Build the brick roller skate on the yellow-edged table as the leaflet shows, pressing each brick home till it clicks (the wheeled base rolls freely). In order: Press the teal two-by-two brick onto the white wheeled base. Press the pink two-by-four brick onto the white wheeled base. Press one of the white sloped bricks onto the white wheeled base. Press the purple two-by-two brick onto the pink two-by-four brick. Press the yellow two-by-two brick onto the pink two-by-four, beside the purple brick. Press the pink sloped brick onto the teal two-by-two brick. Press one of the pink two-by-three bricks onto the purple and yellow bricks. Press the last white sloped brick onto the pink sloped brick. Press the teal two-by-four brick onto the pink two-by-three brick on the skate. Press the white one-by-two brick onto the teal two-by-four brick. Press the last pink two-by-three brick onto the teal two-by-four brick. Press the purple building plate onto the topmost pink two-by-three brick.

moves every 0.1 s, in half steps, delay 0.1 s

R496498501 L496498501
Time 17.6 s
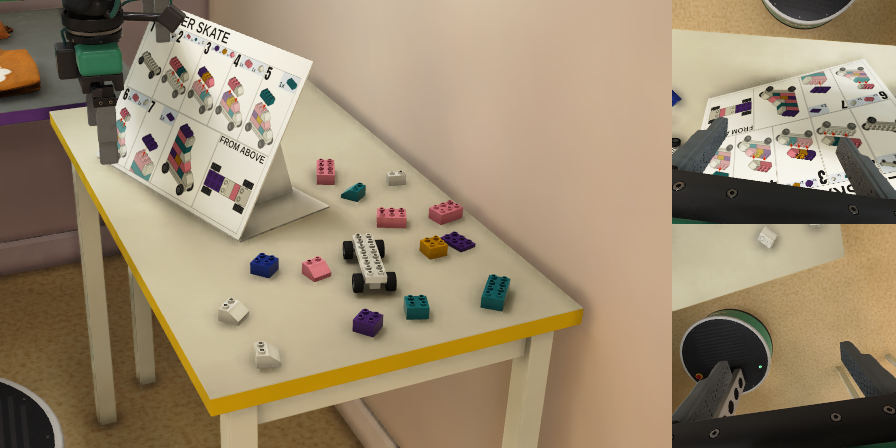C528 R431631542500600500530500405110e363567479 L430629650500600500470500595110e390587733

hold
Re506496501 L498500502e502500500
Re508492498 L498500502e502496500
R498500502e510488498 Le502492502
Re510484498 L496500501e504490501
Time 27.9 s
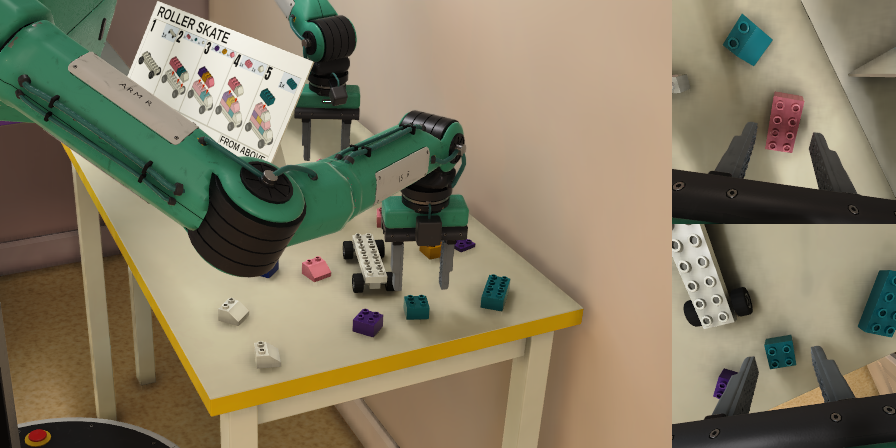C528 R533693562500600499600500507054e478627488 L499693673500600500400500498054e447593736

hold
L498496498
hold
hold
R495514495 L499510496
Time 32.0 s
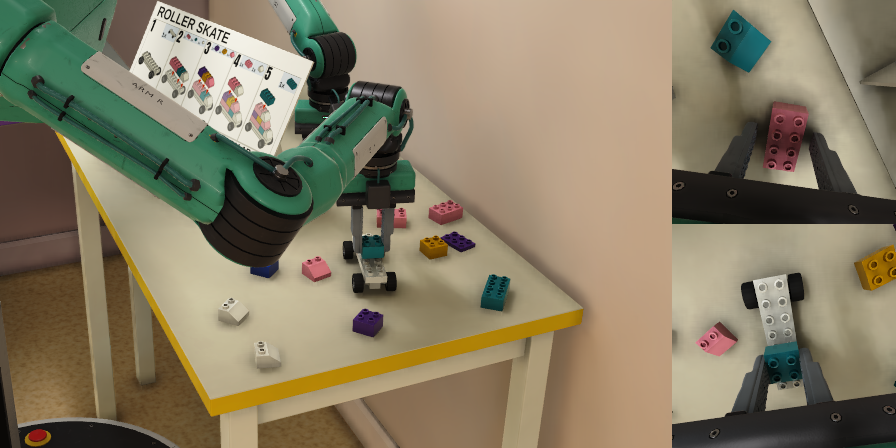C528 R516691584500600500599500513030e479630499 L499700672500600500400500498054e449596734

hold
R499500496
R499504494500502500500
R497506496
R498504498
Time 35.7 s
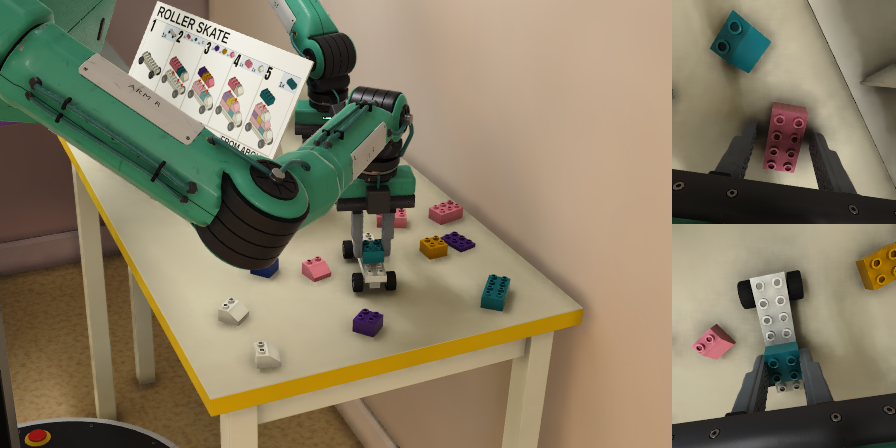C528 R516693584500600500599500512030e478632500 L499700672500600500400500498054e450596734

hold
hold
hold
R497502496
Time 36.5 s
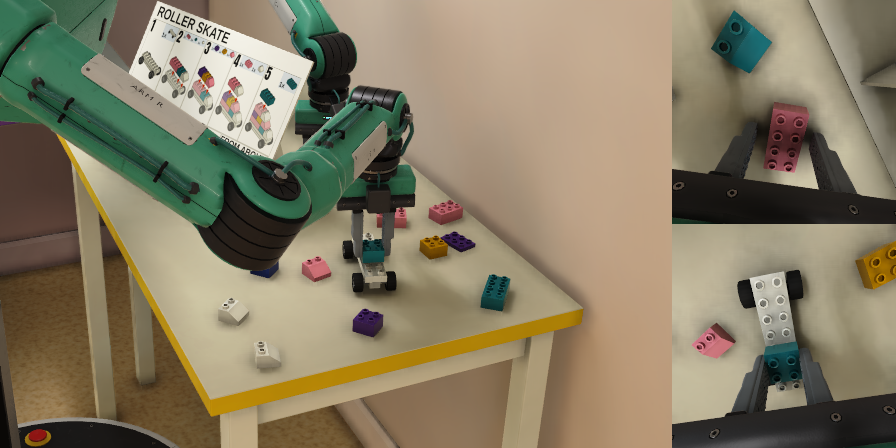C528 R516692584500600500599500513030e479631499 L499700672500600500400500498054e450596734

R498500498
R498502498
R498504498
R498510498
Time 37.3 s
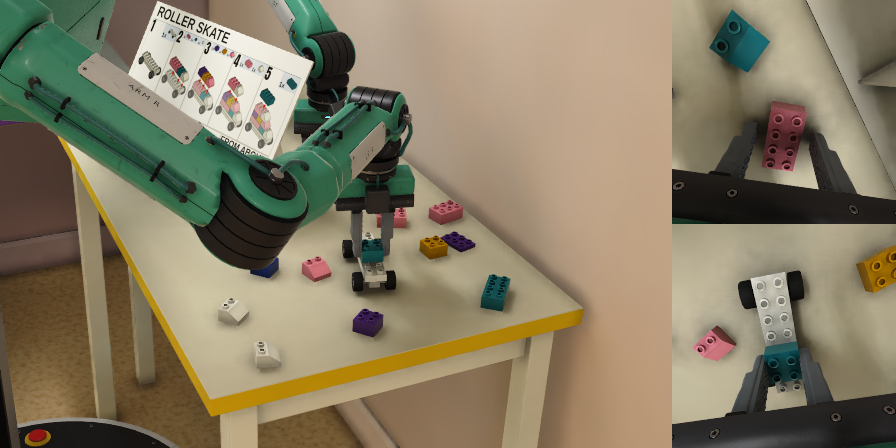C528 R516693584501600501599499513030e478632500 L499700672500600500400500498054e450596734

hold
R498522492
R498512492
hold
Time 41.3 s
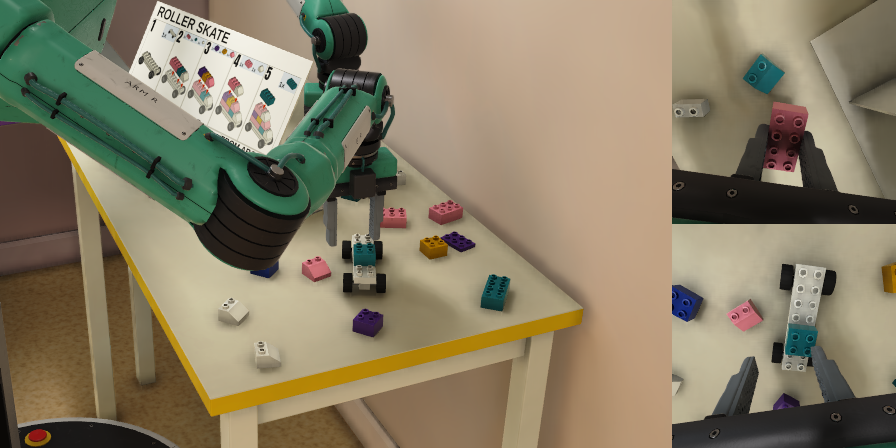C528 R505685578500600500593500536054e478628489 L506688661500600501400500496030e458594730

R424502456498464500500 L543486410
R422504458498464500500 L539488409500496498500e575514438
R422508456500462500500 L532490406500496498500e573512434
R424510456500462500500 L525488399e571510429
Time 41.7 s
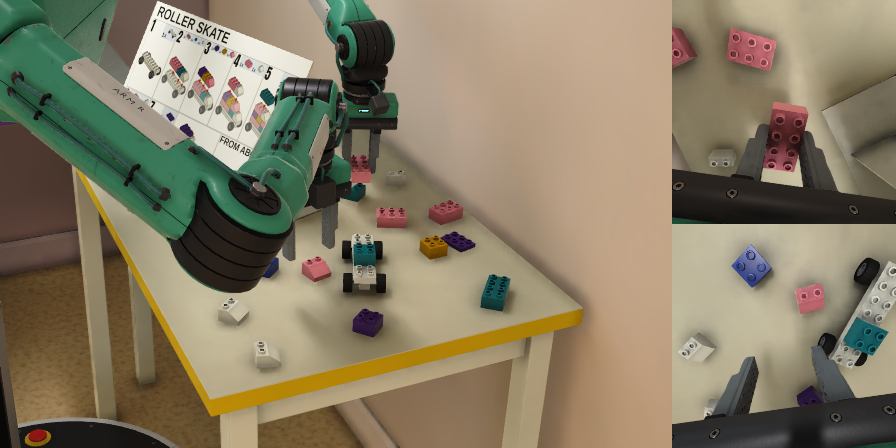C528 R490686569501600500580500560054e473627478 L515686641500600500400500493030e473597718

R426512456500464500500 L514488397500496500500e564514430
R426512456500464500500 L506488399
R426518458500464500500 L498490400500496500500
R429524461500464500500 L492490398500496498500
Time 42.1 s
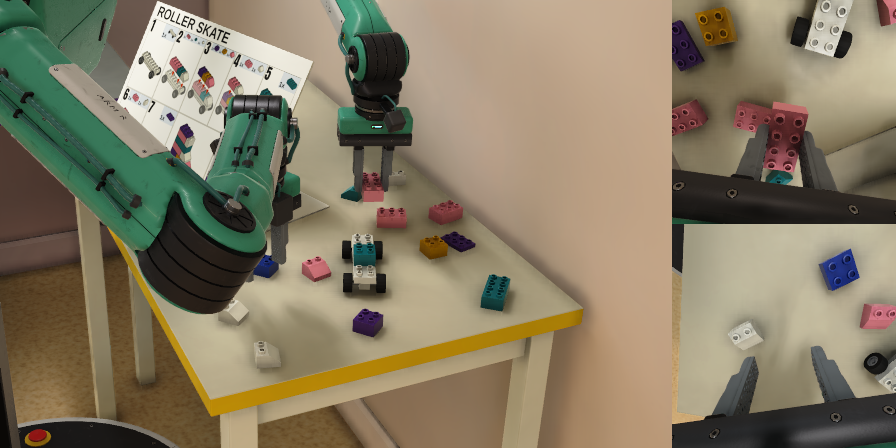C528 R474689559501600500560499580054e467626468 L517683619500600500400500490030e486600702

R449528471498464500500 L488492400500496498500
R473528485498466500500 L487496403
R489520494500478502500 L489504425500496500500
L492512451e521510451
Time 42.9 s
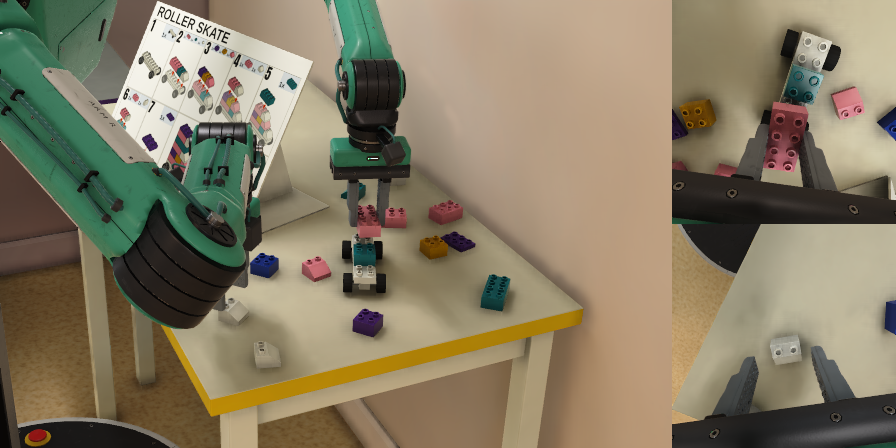C528 R467695555500600500541500591054e464627464 L515684597500600501401500487030e496604684

R500498500
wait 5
R498500502
L498498502
hold
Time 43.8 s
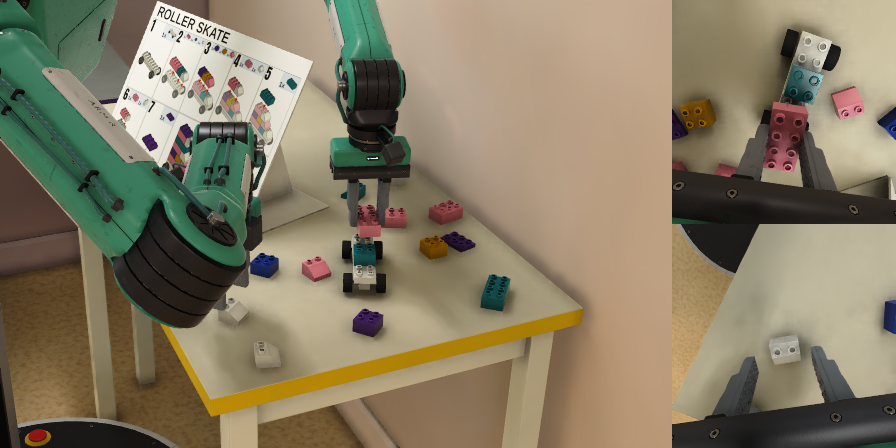C528 R467695555500600500541500591054e464627464 L515684597500600501401500487030e495604684

hold
hold
R498502500 L493500495500512500500
R498506500 L490500492500524500500
R498508502 L491506496500520500500
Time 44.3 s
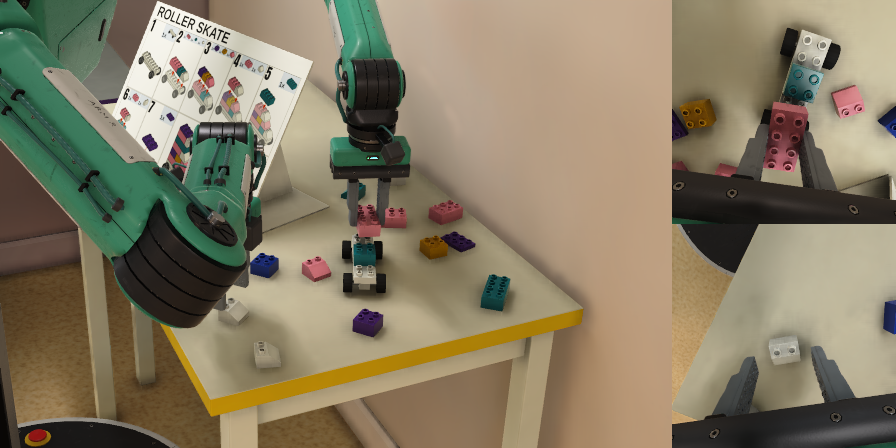C528 R467695555500600500541500591054e464627464 L514685596500600501400500493030e496604684

R498508502 L496514501
R498508502 L498522502
R498508500 L498524498
R498508500500502500500 L497518496
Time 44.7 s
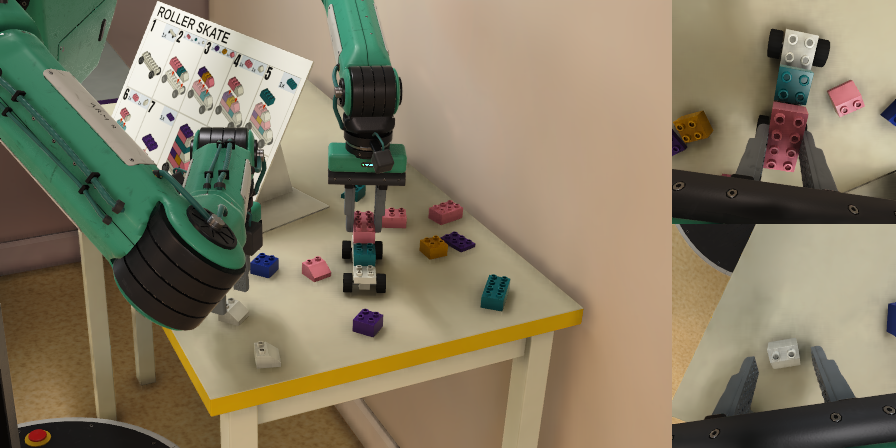C528 R467697556500600500541500591054e463628465 L514688596500600501400500499030e495606683

R498508500 L498510498
R498508500 L498504500
R498508500 L498502502
R498508500 L498502500
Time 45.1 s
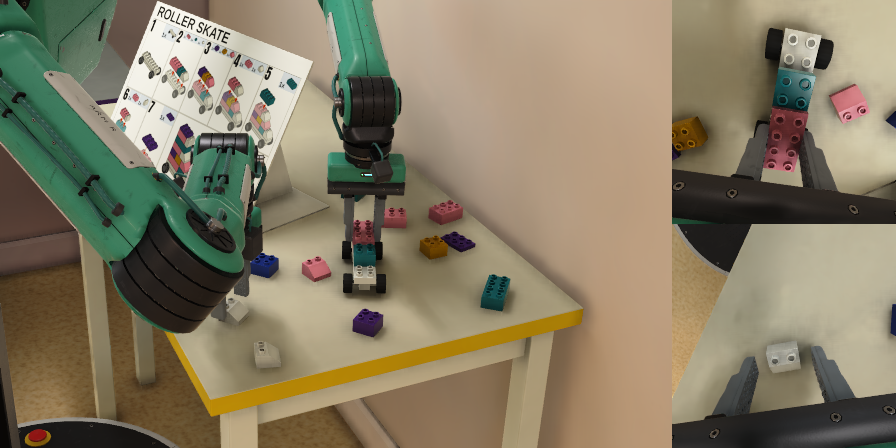C528 R467699556500600500542500591054e463629465 L513691596500600501400500499030e495607682

R498508500 L498502500
R498506500 L498510500
R498504500 L498520500
R500504500 L498528502
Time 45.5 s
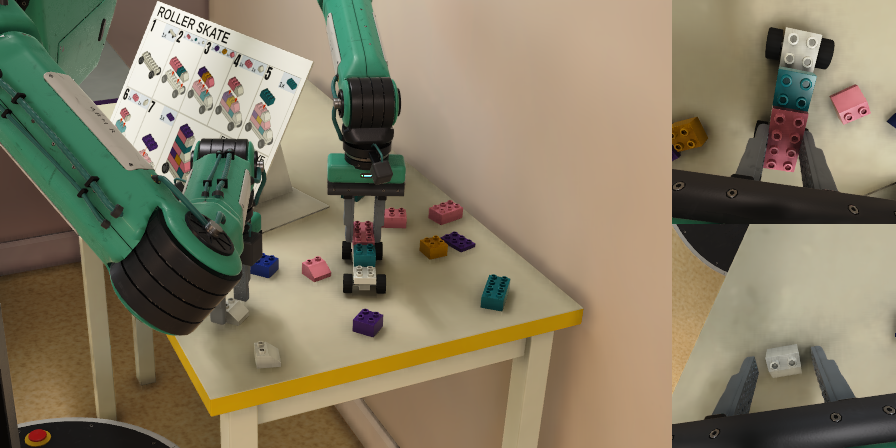C528 R467701556500600500542500591054e463630465 L514691596501600501400501499030e495608682

R502504500 L497534505
R502504500 L497536507
L497526505
L497518505
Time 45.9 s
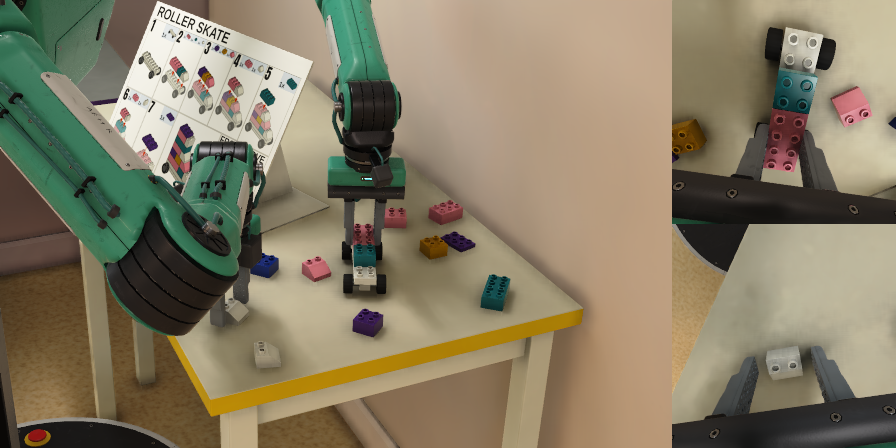C528 R467702556500600500542500591054e462630465 L514692595500600501400500499030e495608682

R500500502 L497508505
R500500502
L496506503
hold
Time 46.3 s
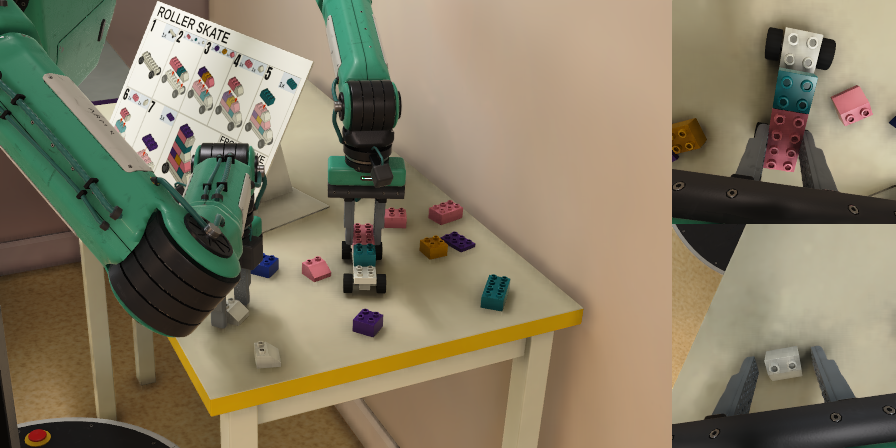C528 R467702556500600500542500591054e462630466 L514692596500600501400500499030e495608682

hold
R498500500500500500460 L498506500500500500524
R498500500500500500460
R498498500500500500460
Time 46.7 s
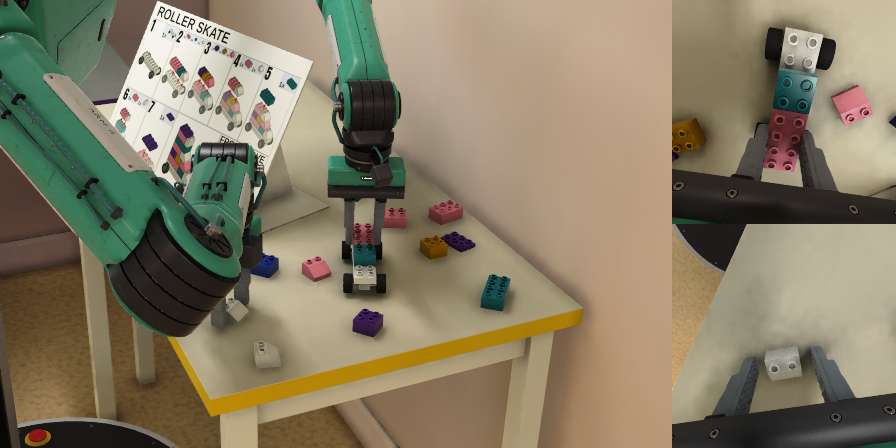C528 R467702556500600500542500591039e462630466 L514692596500600501400500499030e495608682

R500498500500500500469
hold
hold
hold
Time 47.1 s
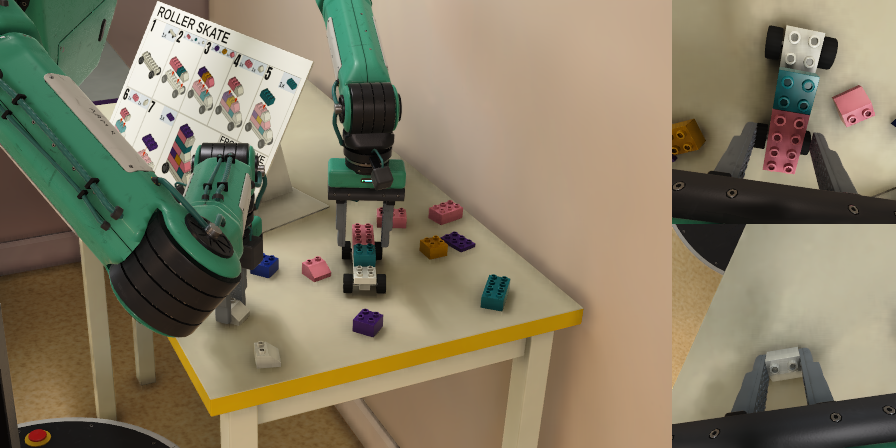C528 R467702556500600500542500591031e462630465 L514693596500600501400500499054e495609682

hold
R498496500 L498494502
R505478503500508500500 L499474515500492500500
R516460507500516500500 L500452531500484500500
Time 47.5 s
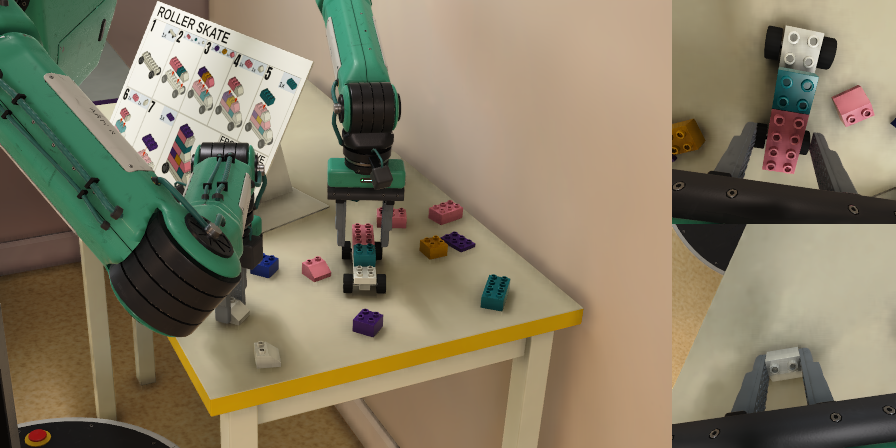C528 R467701556500600500542500591031e463630465 L514692596500600501400500498054e495608683

R531458514500524500500 L505452564500476500500
R545466520500532500500 L507464595500472500500
R552474524500536500500 L506478611500468500500e453474591
R554478526500536500500 L506486613500468500500e448472588
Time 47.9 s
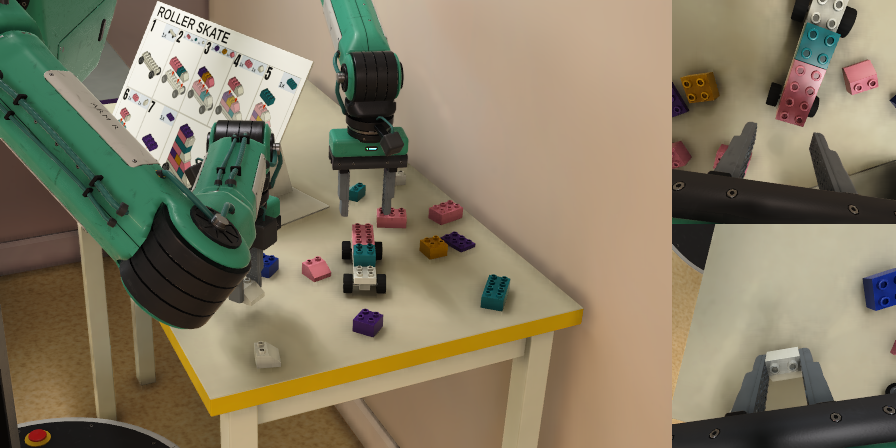C528 R475693559500600500559500580031e466628469 L515683612500600501402500480054e488602700

R556482524500534500500 L508490613500468500500
R555484522500534500500 L508492611500468500500
R555484522500536498500 L506496613500468500500
R556484524500536498500 L505504607502468500500
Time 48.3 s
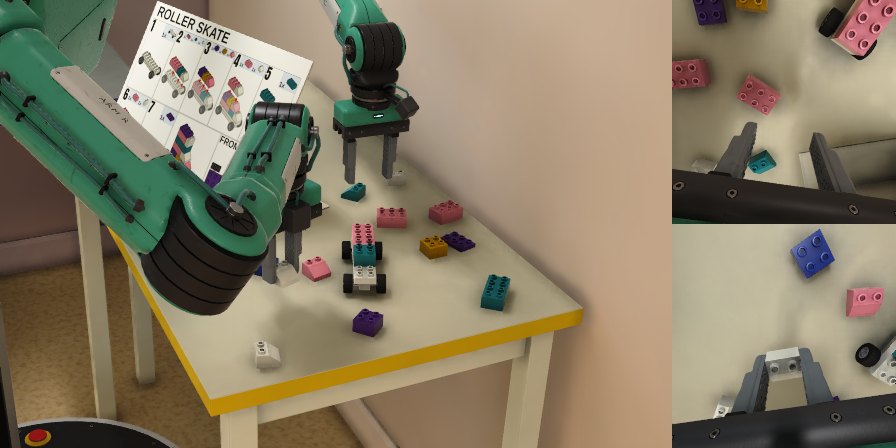C528 R487690564500600500578500562031e470629475 L517682636500600500410500457054e474598717

R556486524500536500500 L504518579502468500500
R555486522500536500500 L503526544502472500500
R555486522502536500500e521494535 L502520518500482500500
R555488522502536500500 L501506504500494500500
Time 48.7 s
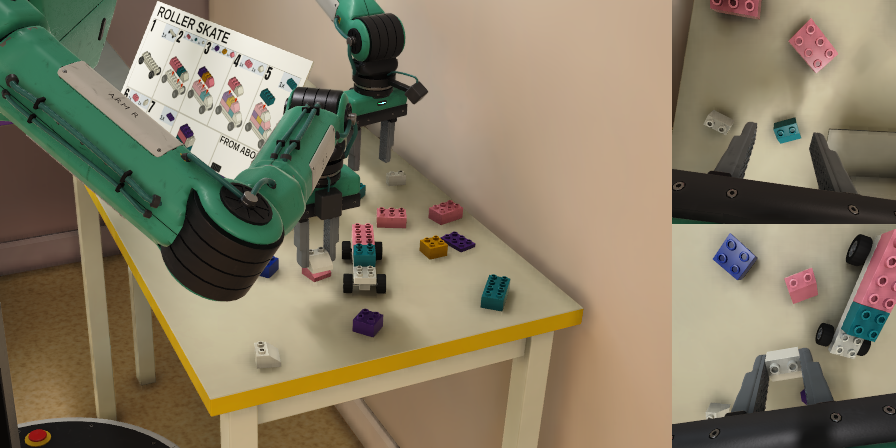C528 R499687570500600499592501539031e474629482 L518686651500600500421500439054e468598722

R556488524500534498500
R551492522500534498500
R542500516500536498500
R526506509502534500500
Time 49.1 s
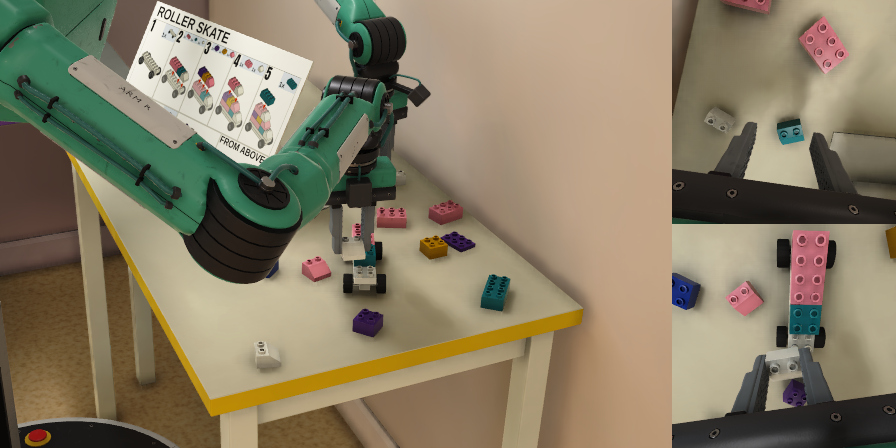C528 R511685575500600499599500514031e477629490 L518686651500600500422500438054e467598722

R511504504502520500500
hold
R498500498
R498500498500500500500
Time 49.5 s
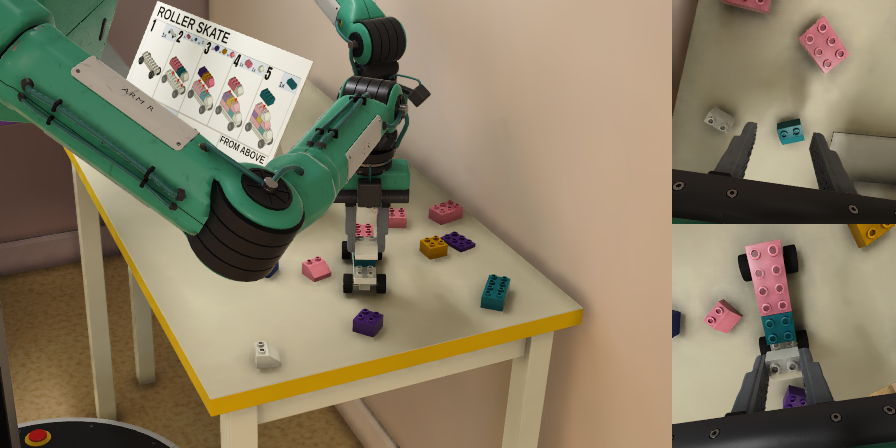C528 R514686576500600500600500501031e477630491 L518686651500600500422500438054e468598722

hold
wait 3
R497496496 L497496496
hold
hold
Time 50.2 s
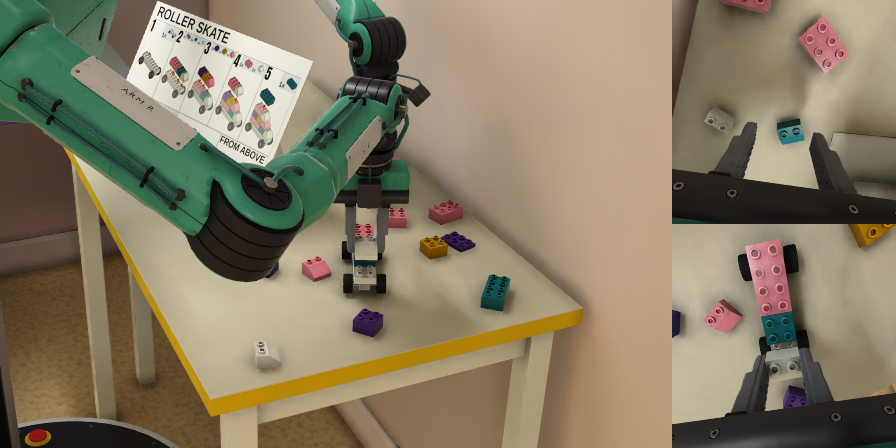C528 R514686575500600500600500501031e477630491 L518686651500600500422500438054e468598722

hold
R498508498
R498518498
R498524500
R498524502
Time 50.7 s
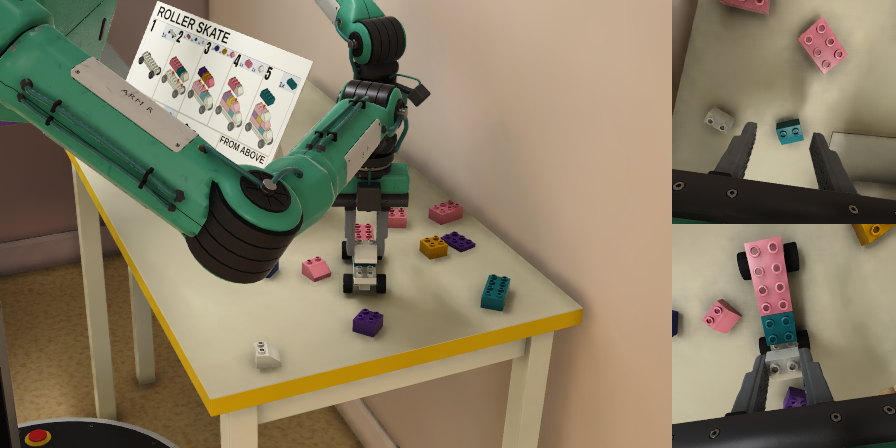C528 R514689575500600500600500501031e476631491 L518686651500600500422500438054e468598722

R498518502
R498508500 L498498498
R498504498
R498502498
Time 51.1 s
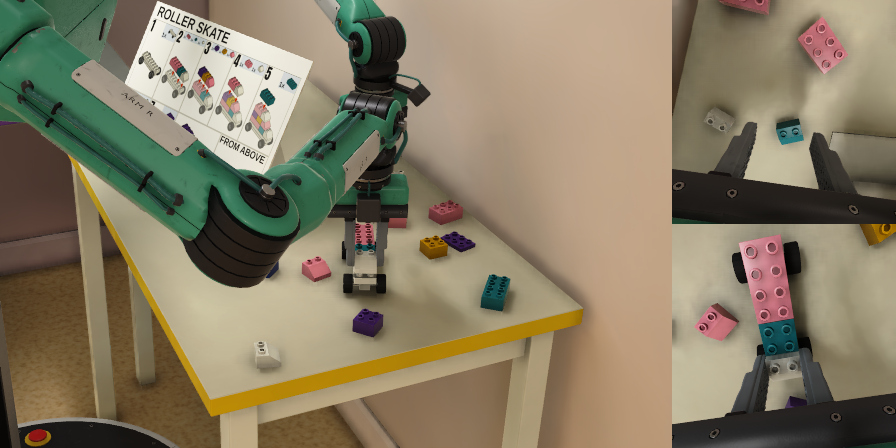C528 R514692576500600500600500501031e476632492 L518686651500600500422500438054e468598722

R498502498
R498502500
R498510498
R498516498
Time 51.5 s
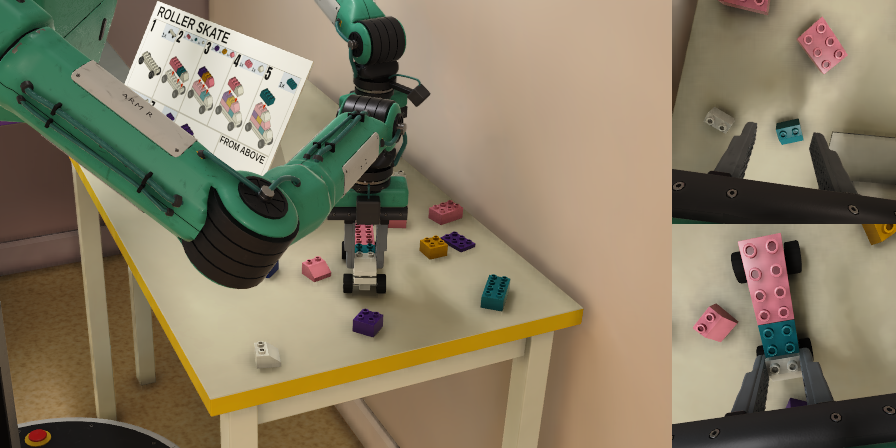C528 R514693576500600500600500501031e475633492 L518686651500600500422500438054e468598722

R498520498
R498522498
hold
hold
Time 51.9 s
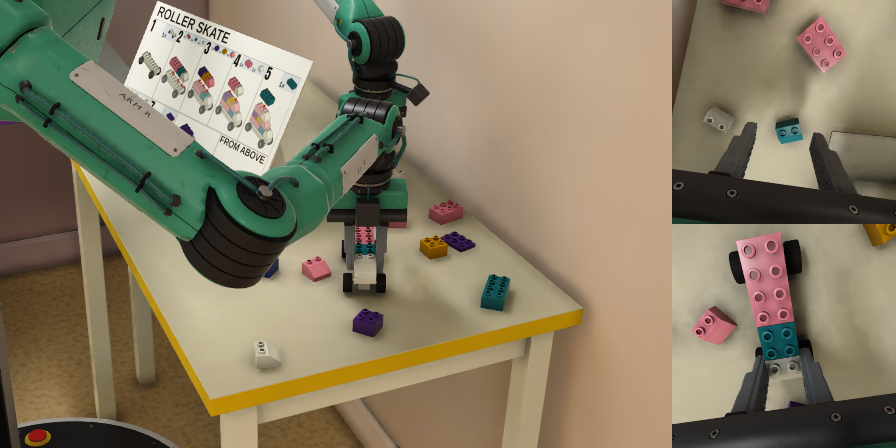C528 R514694576500600500600500501031e475633493 L517686651500600500422500438054e468598722

R497514495
R497506495
hold
hold
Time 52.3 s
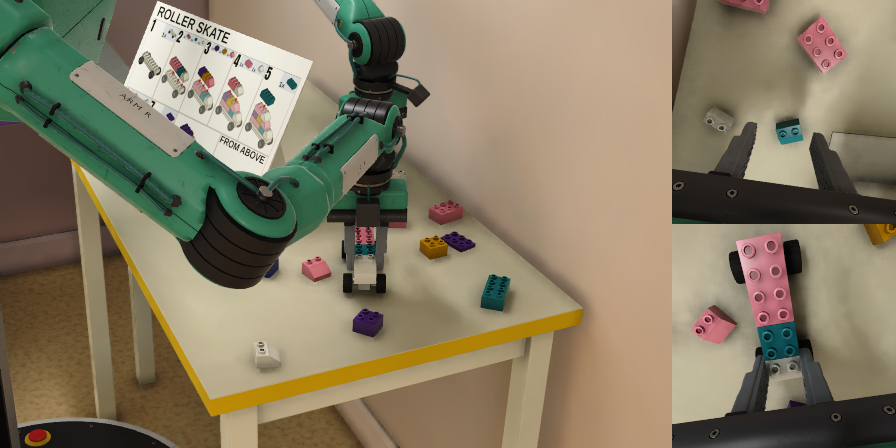C528 R514694576500600500600500501031e475633492 L518686651500600500422500438054e468598722

hold
R498504498
R498504498500500500524
hold
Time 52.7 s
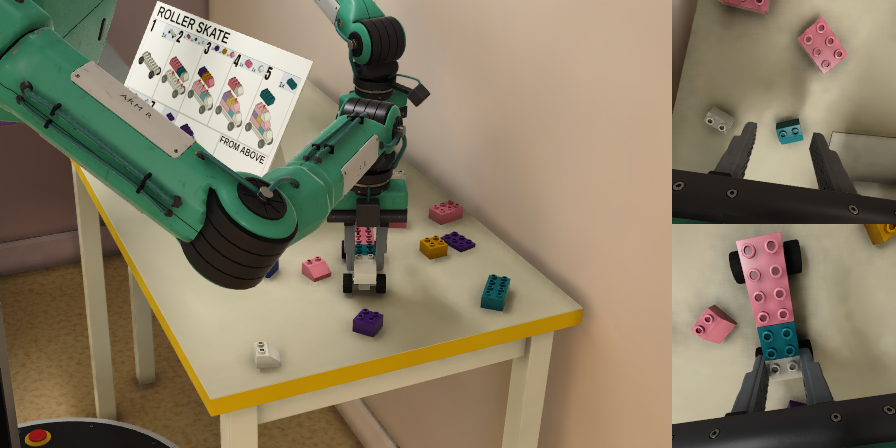C528 R514694576500600500600500501031e475633492 L518686651500600500422500438054e468598722

hold
hold
hold
R498498498
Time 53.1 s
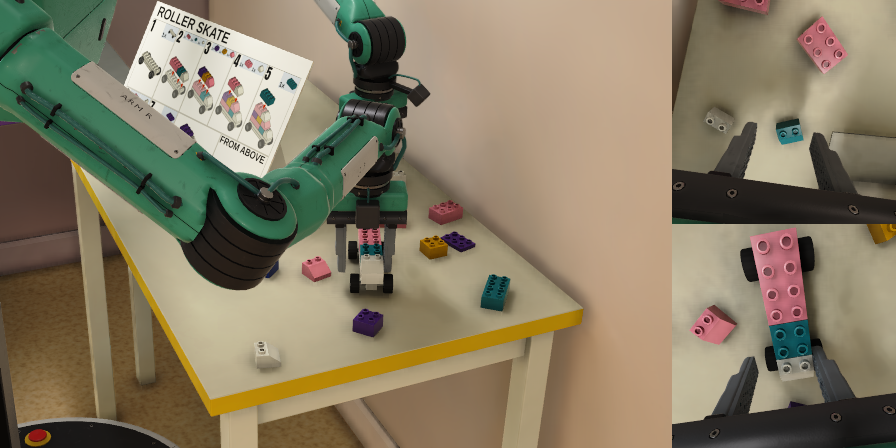C528 R514695576500600499600500501055e475633492 L518686651500600500422500438054e468598722

R497494496500502500500
R498474488500508500500
R499456476500516500500
R500466447500526500500
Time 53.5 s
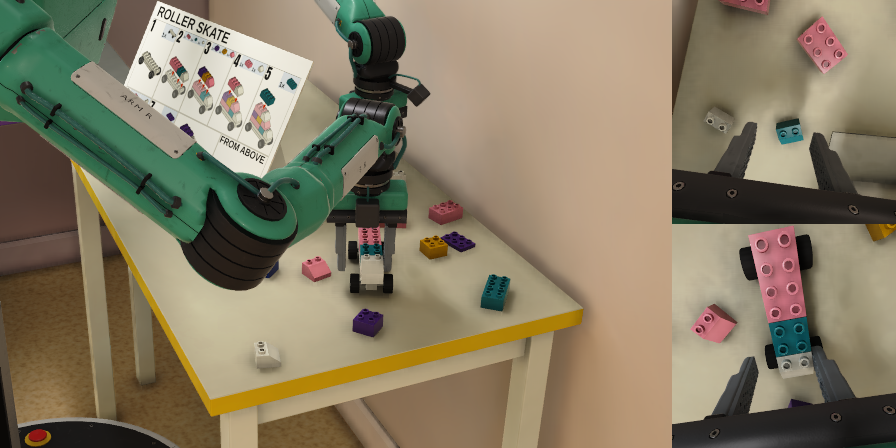C528 R514692575500600499600500497055e475632490 L518686651500600500422500438054e468598722

R500490416500532500500
R499510402502536500500e463500426
R500518406502538500500
R500524431500538500500
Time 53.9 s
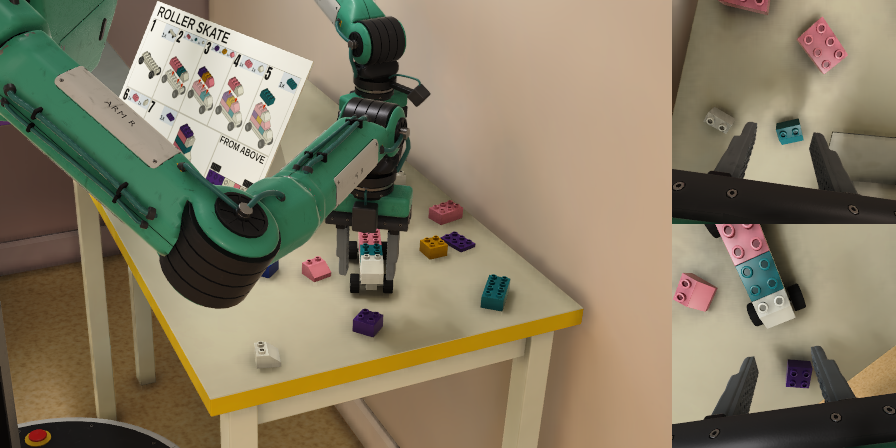C528 R514690557500600500596500473055e468632475 L518686650500600500422500438054e468598722

R500526457500534500500
R498516480500520500500
R496506493
hold
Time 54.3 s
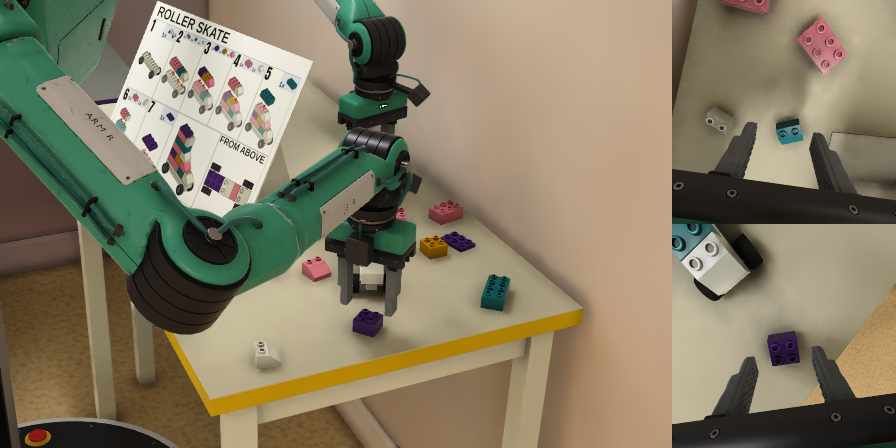C528 R514695550500600500589500455055e464634472 L518686651500600500422500438054e468598722

R498498498500500500500
R500500500
R500512500
R500524500
R498528500500502500500
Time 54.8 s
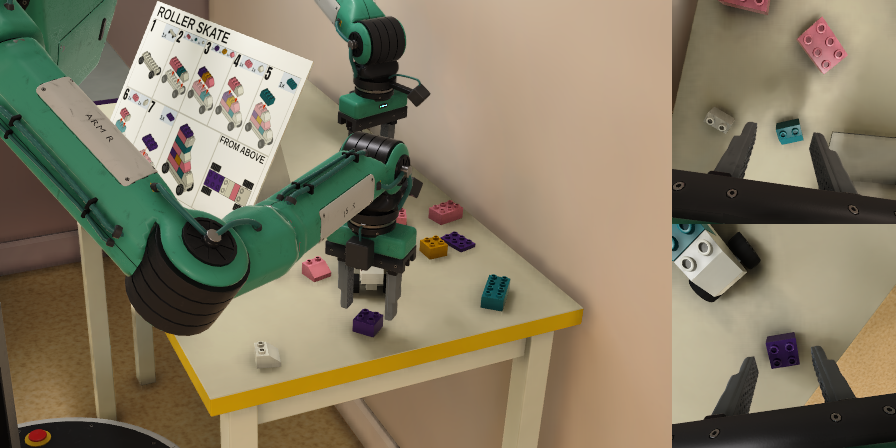C528 R514697550500600500589500455055e464635472 L518686651500600500422500438054e468598722

R498526500
R498520500
R498512498
hold
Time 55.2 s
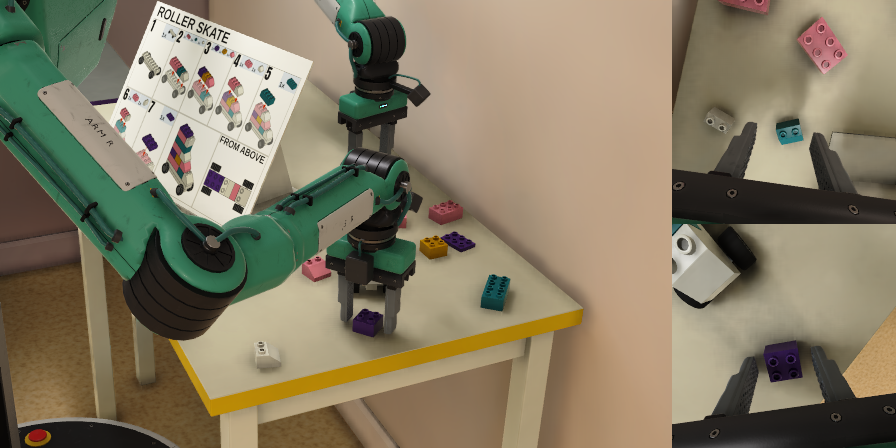C528 R514702550500600500589500454055e463637474 L518686651500600500422500438054e468598722

hold
hold
R500498500500500500460
R500498500500500500460
R498498498500500500460
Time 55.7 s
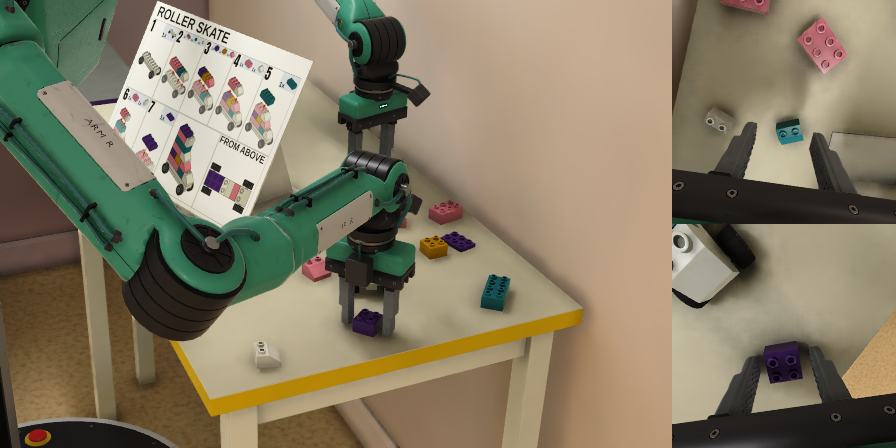C528 R514702550500600500589500454031e463637474 L518686651500600500422500438054e468598722

hold
R498484498500496500500
R498458498500490500500
R500432510500486500500
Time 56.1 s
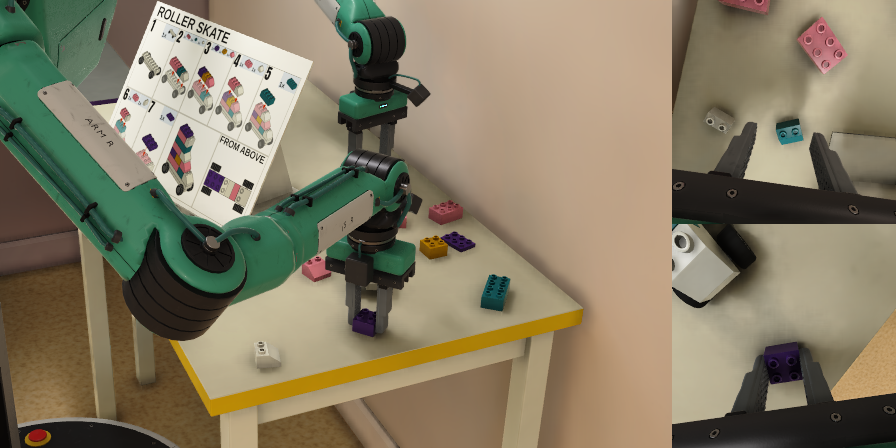C528 R514700550500600499590500456031e464635473 L518686651500600500422500438054e468598722

R498418531500480500500
R500426559500478500500
R502450583500476500500e549480562
R502474602500476500500
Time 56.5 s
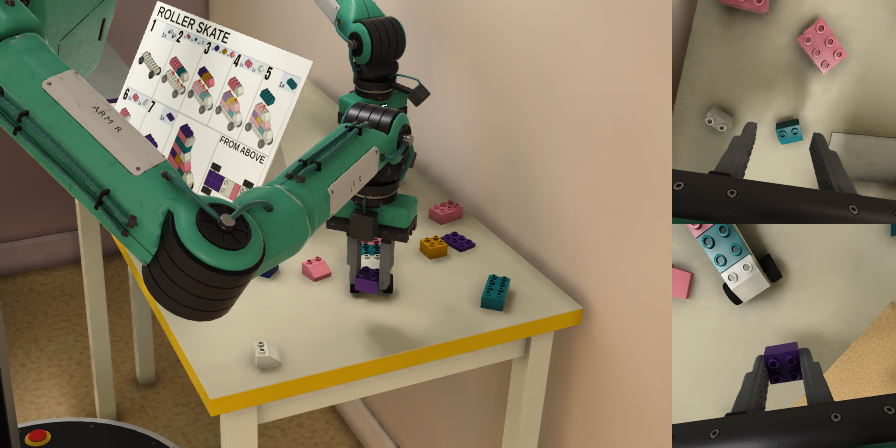C528 R515685559500600500595500470031e472630480 L518686651500600500422500438054e468598722

R503490606500478498500
R503500606500478498500
R503504606500476500500
R500510592502476500500
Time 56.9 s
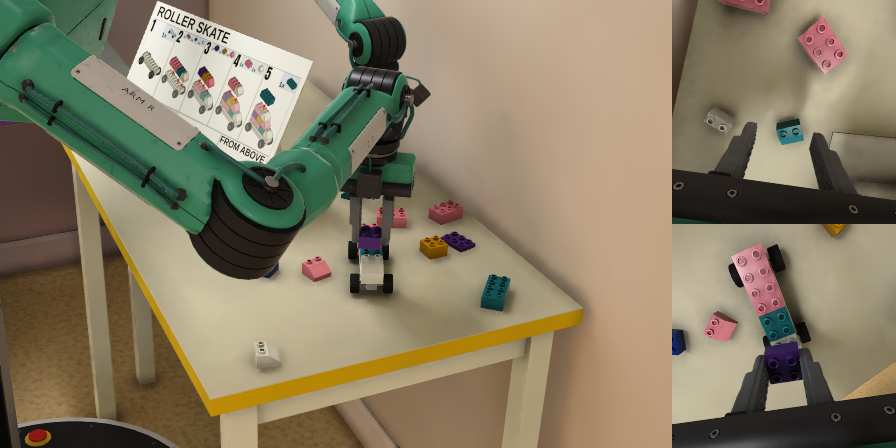C528 R516683581500600499599500486031e480630500 L518686651500600500422500438054e468598722

R499514567502476500500
R499514537502482498500
R499506515
R498500500500498500500
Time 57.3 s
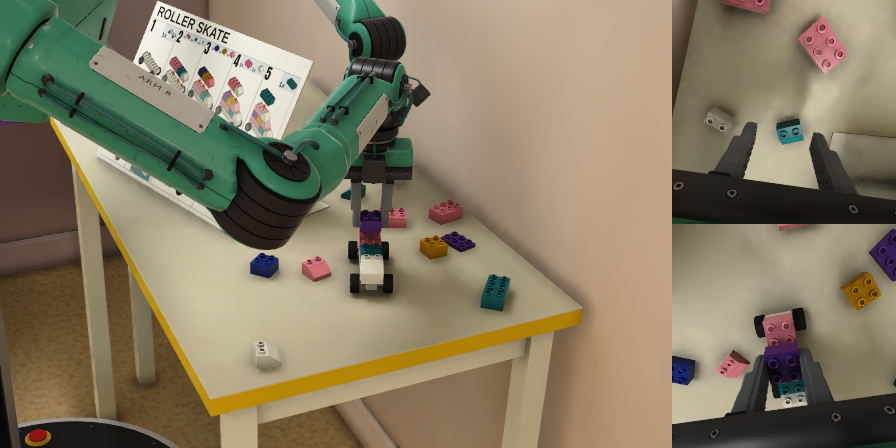C528 R516686594500600499600500501031e481630509 L518686651500600500422500438054e468598722

hold
hold
hold
R498492511
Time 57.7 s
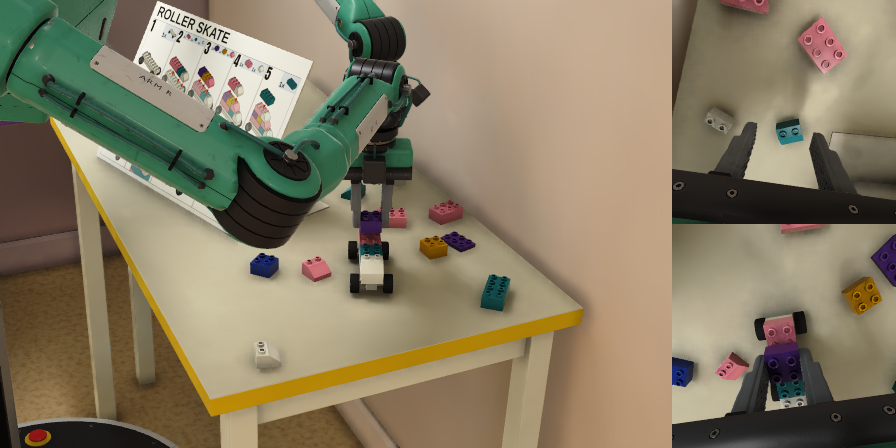C528 R516686594500600499600500502031e481630509 L518686651500600500422500438054e468598722

R498488521
R498496521
R497506515502502500500
R497508507
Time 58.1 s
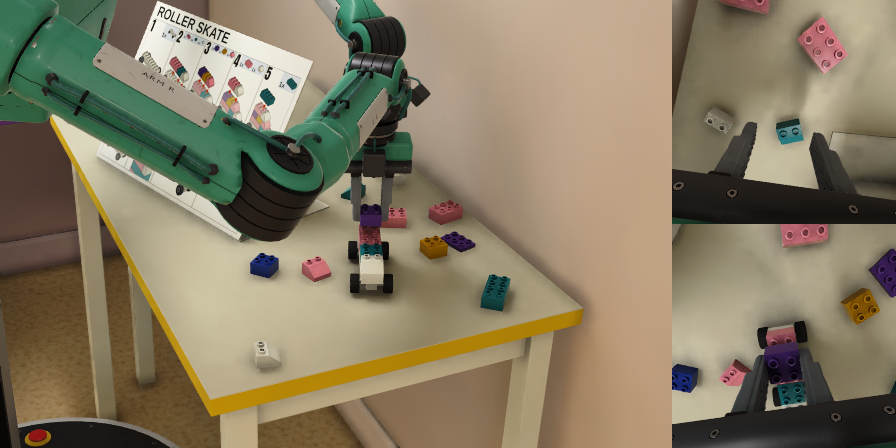C528 R516686598500600500600500501031e482630513 L518686651500600500422500438054e468598722

hold
hold
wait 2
R498502498
R498506498
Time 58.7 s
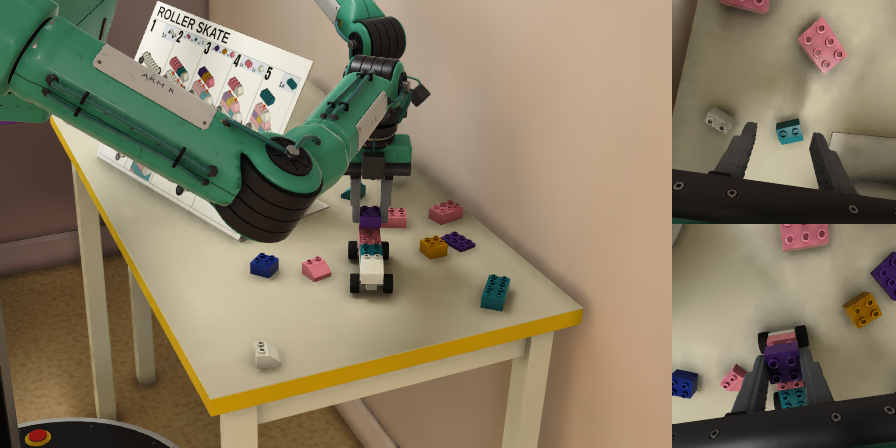C528 R516687599500600500600500501031e481630513 L518686651500600500422500438054e468598722

R498506498
R498504498
hold
R498502498
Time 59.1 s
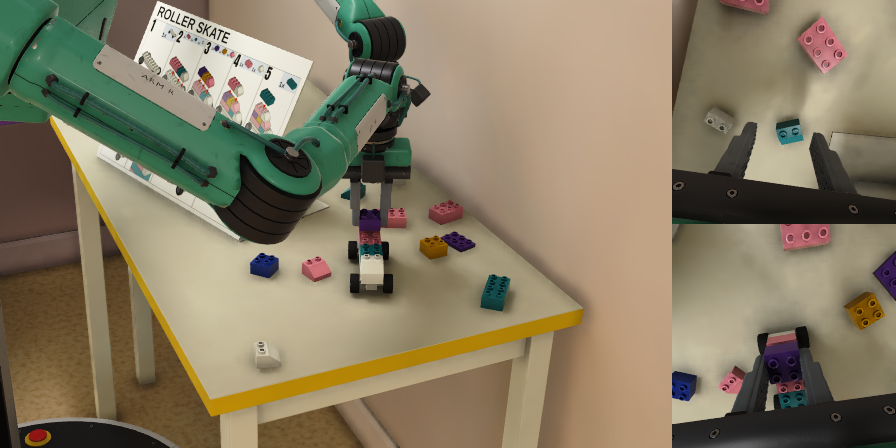C528 R516688599500600500600500501031e481631513 L518686651500600500422500438054e468598722

R500508498
R498516498
R498520498
R500522498
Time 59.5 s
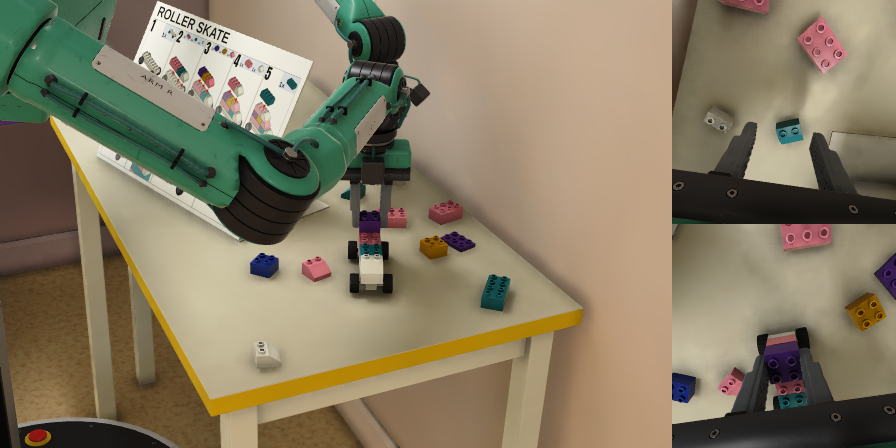C528 R516689599500600500600500501031e481631514 L517686651500600500422500438054e468598722

R499522496
hold
R499514496
R499506496
